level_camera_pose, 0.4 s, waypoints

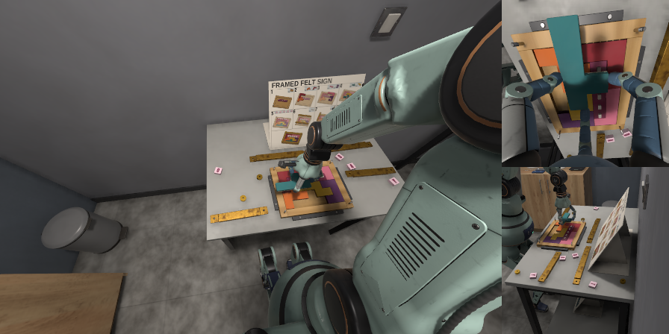R 190 577 301, -1 100 1, 47 0 88, 76, tips 0 -46 147, 40 23 146, -40 22 146. Base. Camera 656, 0 85 53, 100 0 0
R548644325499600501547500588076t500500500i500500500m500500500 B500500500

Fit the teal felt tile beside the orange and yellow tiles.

R565649314500600501546499589060t500504499i494496499m504497500
